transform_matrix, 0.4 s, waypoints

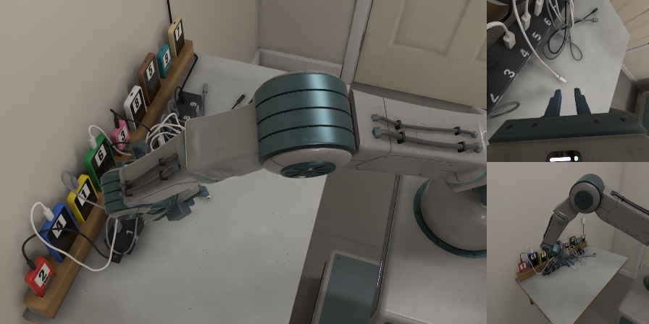R 532 69 64, -22 -56 -80, -69 -49 53, 25. Base. Camera 281 528 891, 18 -55 -81, -95 -31 -1
matrix: 0.686 -0.695 -0.216 0.532 -0.670 -0.487 -0.560 0.069 0.284 0.529 -0.800 0.064; gripper: 0.025
base: 0.000 0.000 0.000

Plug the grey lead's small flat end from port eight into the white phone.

matrix: 0.793 -0.574 -0.203 0.532 -0.601 -0.684 -0.415 0.065 0.100 0.451 -0.887 0.070; gripper: 0.028
